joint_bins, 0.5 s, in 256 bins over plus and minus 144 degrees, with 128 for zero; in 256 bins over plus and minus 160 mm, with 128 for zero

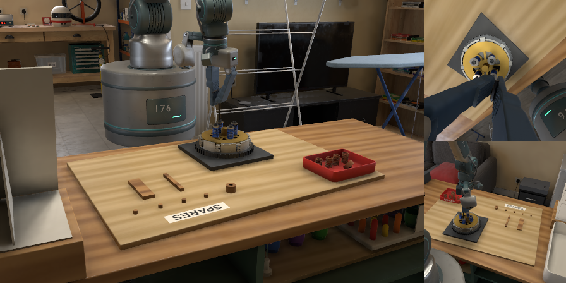R joints 0 27 123 8 33 -120, 465 19 164, -5 7 -100, -91 -40 1, 4. Torso joints 249. Base. Camera 1462 -563 431, -82 47 -32, 49 87 1

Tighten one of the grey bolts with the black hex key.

126 127 130 122 125 136 0 128 128 128 128
